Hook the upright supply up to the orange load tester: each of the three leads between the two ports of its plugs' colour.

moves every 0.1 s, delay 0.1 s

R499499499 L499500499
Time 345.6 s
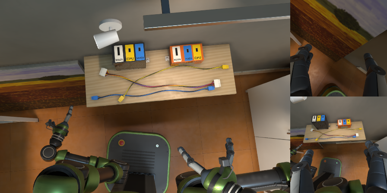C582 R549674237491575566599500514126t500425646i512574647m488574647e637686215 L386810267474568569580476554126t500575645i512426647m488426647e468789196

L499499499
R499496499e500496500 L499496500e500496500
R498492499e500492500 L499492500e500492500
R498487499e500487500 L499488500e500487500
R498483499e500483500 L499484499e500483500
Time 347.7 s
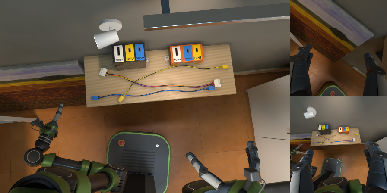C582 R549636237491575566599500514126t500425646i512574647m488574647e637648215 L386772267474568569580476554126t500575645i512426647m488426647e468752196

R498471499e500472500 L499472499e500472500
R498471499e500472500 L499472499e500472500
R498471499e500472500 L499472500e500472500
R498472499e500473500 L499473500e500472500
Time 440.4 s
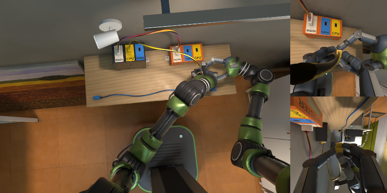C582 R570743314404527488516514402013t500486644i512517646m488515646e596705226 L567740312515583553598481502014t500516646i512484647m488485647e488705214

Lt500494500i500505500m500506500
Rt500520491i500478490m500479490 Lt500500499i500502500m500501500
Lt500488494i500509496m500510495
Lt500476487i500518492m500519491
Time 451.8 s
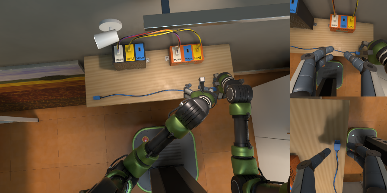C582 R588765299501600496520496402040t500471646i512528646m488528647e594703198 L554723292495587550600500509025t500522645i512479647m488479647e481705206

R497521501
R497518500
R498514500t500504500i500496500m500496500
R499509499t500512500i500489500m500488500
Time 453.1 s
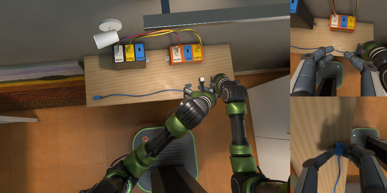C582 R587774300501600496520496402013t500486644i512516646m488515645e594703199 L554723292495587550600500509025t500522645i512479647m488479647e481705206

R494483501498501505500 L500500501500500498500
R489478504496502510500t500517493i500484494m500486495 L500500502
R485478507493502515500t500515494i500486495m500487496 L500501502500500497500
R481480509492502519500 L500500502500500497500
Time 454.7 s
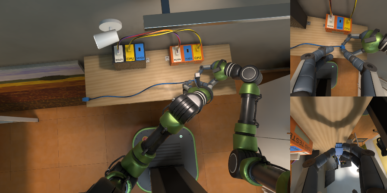C582 R564755307432569477529496404014t500485644i512516646m488515646e593705219 L554724296506587549599488509025t500522645i512479647m488479647e480705204

R488486505502501524500 L500500502500500497500
R490485506503502524500 L500500502
R492484506503503524500 L500500502501500498500
R495484507504504523500 L500500502501500498500
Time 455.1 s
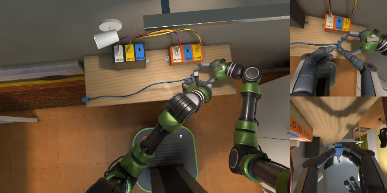C582 R560751309416549478529506404014t500485644i512516646m488515646e594705222 L554724297509587549598485509025t500522645i512479647m488479647e480705204

R498485507504505522500
R500486507504506520500
R502489507503506517500 L499500500500500499500
R502492504502505511500
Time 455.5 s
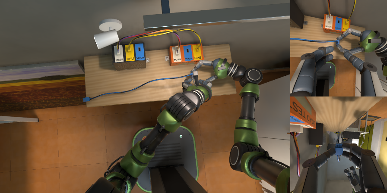C582 R558745311405528484522516404014t500485644i512516646m488515646e595705224 L554725298510586550598483509025t500522645i512479647m488479647e480705204

R501495502501503506500
R500497500501501503500
R499499499
hold
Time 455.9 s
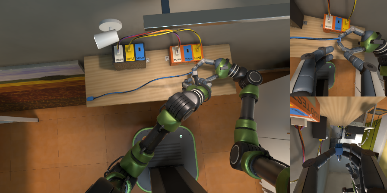C582 R559743313403519488516520403014t500485644i512516646m488515646e595705225 L554725298511586550598483509025t500522645i512479647m488479647e480705204

hold
hold
L500506506502502499500
L500514513503503499500
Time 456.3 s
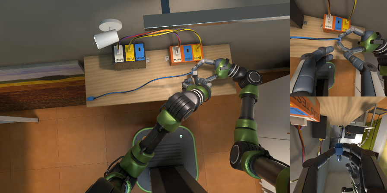C582 R559743313402518488516520403014t500485644i512516646m488515646e595705225 L554725298511586550598483508025t500522645i512479647m488479647e480705204

Rt500515494m500486494 L500523522505504498500
L501529526505504498500
L502530525
L503529522503501499500
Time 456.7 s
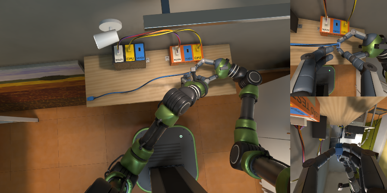C582 R559743313402518488516520403014t500485644i512516646m488515646e595705225 L555733306515583553598481503025t500522645i512479647m488479647e481705205

L503523516
L502517511t500496500i500505500m500504500
L501510506t500495500m500505500
L500506503i500506500m500505500
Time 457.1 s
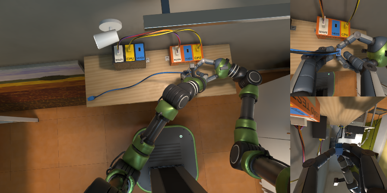C582 R559743313402518488516520403014t500485644i512516646m488515646e595705225 L556739311515582555598480503021t500520645i512481647m488481647e483705207

Lt500495500i500506500m500505500
Lt500495500i500506500m500505500
Lt500495500i500506500m500505500
Lt500501500i500501499m500505500
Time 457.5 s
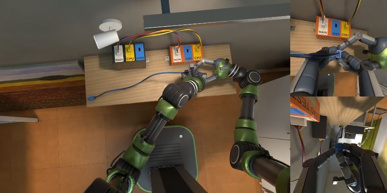C582 R559743313402518488516520403014t500485644i512516646m488515646e595705225 L556741311515582555598480503010t500514646i512487647m488487647e483705208

Lt500494498i500506498m500505499
Lt500482491i500516493m500514494
Rt500511496i500489496m500490496 Lt500471484i500524489m500522489
R500499499t500504499i500496499m500496499 Lt500469481i500526486m500524487
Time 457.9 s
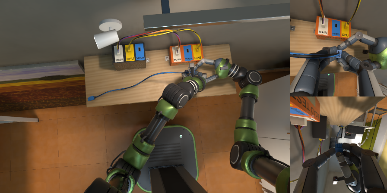C582 R559743313402518488516520403014t500485644i512516646m488515646e595705225 L556741311515582555598480503006t500513645i512489647m488489647e483705208

R501499499t500499500i500501500m500501500
R502500499t500498500i500502500m500502500
R503500500t500497500i500503500m500503500
R508501500t500496500i500504500m500504500 Lt500471483
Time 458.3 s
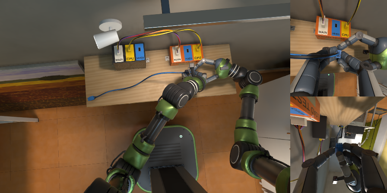C582 R559743313402518488516520403019t500482645i512519646m488518646e595705225 L556741311515582555598480503005t500511644i512489647m488489647e483705208

R513501500t500490500i500509500m500510500
R520502500
R523502501t500493501
R519502501m500503500
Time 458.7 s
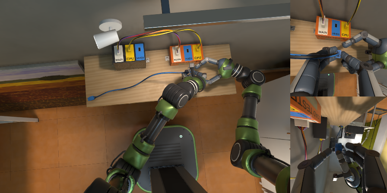C582 R564744313402518488516520403036t500473645i512526646m488526646e596705226 L556741311515582555598480503005t500511644i512489647m488489647e483705208

hold
Rt500499500
hold
hold
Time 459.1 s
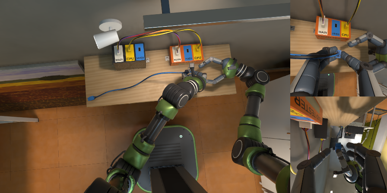C582 R568745314402518488516520403040t500471645i512528646m488528646e597705228 L556741311515582555598480503005t500511644i512489647m488489647e483705208

R506500502501505496500 L500504510498498504500
R512501505501511493500 L501509523496497509500
R517502508502516490500 L501515538494494514500
R518502511502519488500 L501519547493493518500
R517502514503521487500 L500520553493492518500
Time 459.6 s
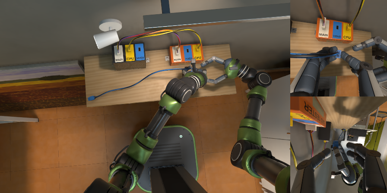C582 R571745316403525499506521402040t500471645i512528646m488528646e595705223 L556744319505586551599490508005t500511644i512489647m488489647e490705219

R516501516503522487500 L500519554493493517500
R514499517503522487500 L498515550495495512500
R512497518503521487500 L497511543
R510495519503521487500 L496508534499499503500
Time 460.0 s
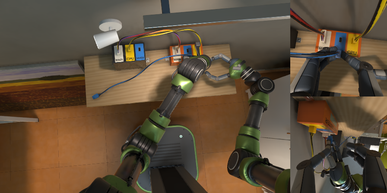C582 R576746321409537519489523403040t500471645i512528646m488528646e593705216 L556750334487588545599507514005t500511644i512489647m488489647e499701233

R508495518504520488500 L497507525
R506494515504517490500 L497504515
R504493512504514492500
R502495508503509495500
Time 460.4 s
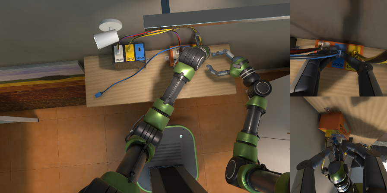C582 R580745328423548541471530409040t500471645i512528646m488528646e590705209 L555753344485588544598510515005t500511644i512489647m488489647e503697242

hold
hold
hold
hold
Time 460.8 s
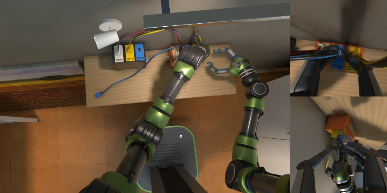C582 R580744330427550547466533412040t500471645i512528646m488528646e590705208 L555753345485588544598509515005t500511644i512489647m488489647e503697242

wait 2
L500502499
L500504499
L500505499500499500500
L500505499
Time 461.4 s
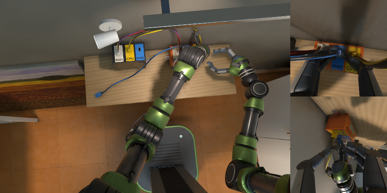C582 R580744330427550547466533412040t500471645i512528646m488528646e590705208 L555754345485588544598509515005t500511644i512489647m488489647e503697242

L500505499
L499506498
L499507498
L499509498500500501500
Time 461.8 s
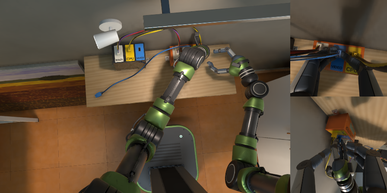C582 R580744330427550547466533412040t500471645i512528646m488528646e590705208 L555755345484588544598509516005t500511644i512489647m488488647e503697242

L500511498
L500512498
L499514497499500501500
L499515497
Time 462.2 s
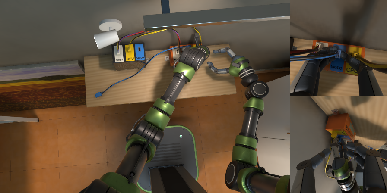C582 R580744330427550547466533412040t500471645i512528646m488528646e590705208 L555756345484588545598510516005t500511643i512488647m488488647e503697242

L499517496499500501500
L499516496
L499516496499501501500
L499515496
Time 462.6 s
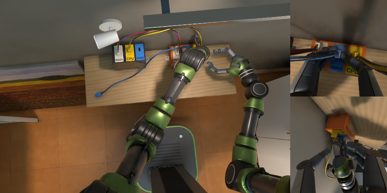C582 R580744330427550547466533412040t500471645i512528646m488528646e590705208 L555757344483587546598511517005t500510643i512488647m488487646e504696243

L499510497
L498505498
L498501499498500500500
L498498499
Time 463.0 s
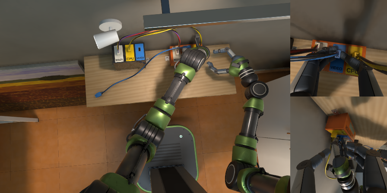C582 R580744330427550547466533412040t500471645i512528646m488528646e590705208 L555757344482587546598512516005t500510643i512488647m488487646e504696243

R500499499 L499498499
L499498499
hold
hold
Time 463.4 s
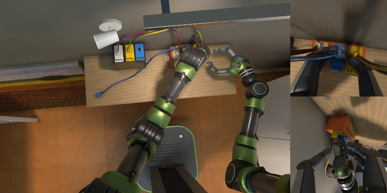C582 R580744330427550547466533412040t500471645i512528646m488528646e590705208 L555757344482588544598512516005t500510643i512488647m488487646e504697243

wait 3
L499498499
hold
hold
L499498499500500499500t500475486i500524488m500523489
L498498499500501498500t500487494i500513494m500512494
L498498499500502496500t500503501i500499499m500500499
L498498499501503494500t500508502i500494500m500495500
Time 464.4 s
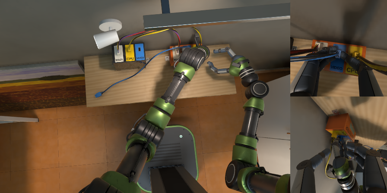C582 R580744330427550547466533412040t500471645i512528646m488528646e590705208 L555757344484588544598510515008t500512644i512487647m488487646e503697242

Lt500509502i500494500m500495500
Li500495500m500495501
Lt500503500m500498500
Lt500499500i500498500
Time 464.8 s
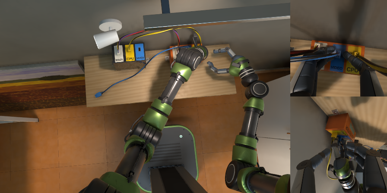C582 R580744330427550547466533412040t500471645i512528646m488528646e590705208 L555756344489588545599506513021t500520646i512482647m488482647e502697241

L499499499t500499500
hold
hold
R506494490500499499500t500502500i500498500m500498500 L500497488500501495500
R512487479500498498500t500505500i500496500m500495500 L501496476500501492500i500500499
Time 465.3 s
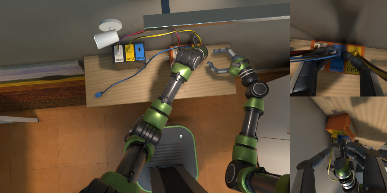C582 R580744330427550547466533412040t500471645i512528646m488528646e590705207 L555756344489588545599506513021t500519645i512481647m488482646e501698241

R510480466501493494500i500496500 L502496457
R501475457501487490500t500505500i500496500m500495500 L502495441500499497500t500505500i500496500m500496500
R487475456501480485500t500501500i500499500m500499500 L493493433499496500500t500510500i500491500m500490500
R475477459501476481500t500507498i500495499m500495499 L479488433497491501500
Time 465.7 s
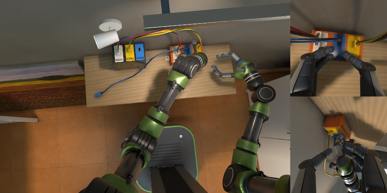C582 R583739322427553542473535410030t500476645i512524646m488523646e587704203 L556755334495589545599499513022t500520645i512480646m488481646e497701232

R465481465501474478500t500502500i500498500m500498500 L459483444494484501500i500495500
R459484470502473477500t500508498i500494499m500494499 L442478456493478499500
R457486473503472477500t500499501i500500501m500500501 L432474464492474498500
R456487476505472477500t500498501 L427471467492471497500
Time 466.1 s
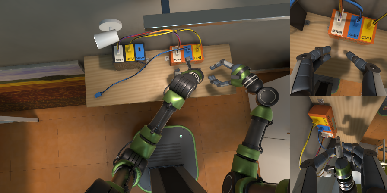C582 R574733309432569524507539408022t500481645i512520646m488519646e587703198 L546751315489591540597501526039t500529645i512473646m488472646e488705216

R457488477506472476500 L427470467492469496500
R458489479508472476500 L426470467492467495500
R459490482509472476500m500501500 L425472468492465494500
R459490485511473476500 L423475471493462494500
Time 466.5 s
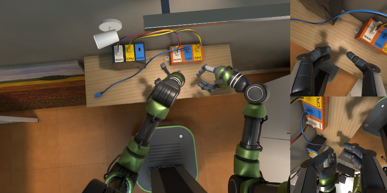C582 R559730301450586509549536420024t500479645i512521647m488520647e593703198 L520741303482595525581500559040t500529645i512473646m488472646e480705200

R458490488512473476500 L420482476493460493500
R456490489514473477500 L418489481493458492500
R454488491516473478500 L416498487494457492500
R451487491517473478500 L415506492495458492500
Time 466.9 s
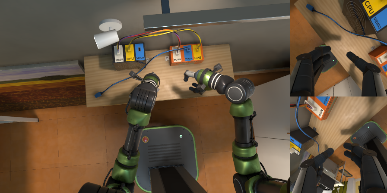C582 R546727297472596509578528444025t500479645i512521647m488520647e598704204 L495735295483598510548500588040t500529645i512473646m488472646e481704192

R448483491519473480500 L415515495495460492500
R445481489520474481500 L416522497496462492500
R442478486521475483500 L418529496497464492500
R441477484521476485500 L421536494498467493500
